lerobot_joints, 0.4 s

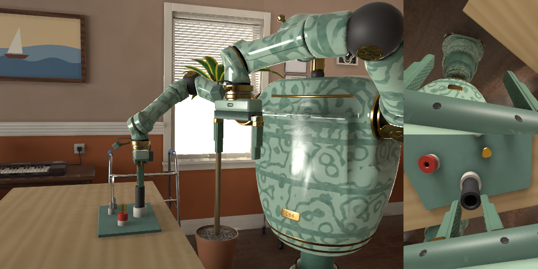R joints 8 111 -34 110 120 -66 52, 314 -529 135, 0 0 -100, -41 -91 0, 32. L joints 124 10 -97 105 148 -99 121, 348 -18 316, 0 0 -100, 0 -100 0, 110. Torso joints 383. Base. Camera 914 530 432, -64 -76 -10, -77 64 2
{"right_j1.pos": 8.4, "right_j2.pos": 110.8, "right_j3.pos": -33.6, "right_j4.pos": 110.0, "right_j5.pos": 119.6, "right_j6.pos": -65.6, "right_j7.pos": 51.8, "right_grip.pos": 29, "left_j1.pos": 124.0, "left_j2.pos": 10.3, "left_j3.pos": -96.8, "left_j4.pos": 104.7, "left_j5.pos": 147.7, "left_j6.pos": -98.7, "left_j7.pos": 121.0, "left_grip.pos": 100, "t1.pos": 382.6, "forward.pos": 0.0, "left.pos": 0.0, "turn_left.pos": 0.0}

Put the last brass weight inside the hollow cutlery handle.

{"right_j1.pos": 9.5, "right_j2.pos": 112.1, "right_j3.pos": -33.3, "right_j4.pos": 108.1, "right_j5.pos": 121.9, "right_j6.pos": -66.6, "right_j7.pos": 50.8, "right_grip.pos": 29, "left_j1.pos": 124.0, "left_j2.pos": 10.3, "left_j3.pos": -96.8, "left_j4.pos": 104.7, "left_j5.pos": 147.7, "left_j6.pos": -98.7, "left_j7.pos": 121.1, "left_grip.pos": 100, "t1.pos": 382.6, "forward.pos": 0.1, "left.pos": 0.0, "turn_left.pos": 0.0}
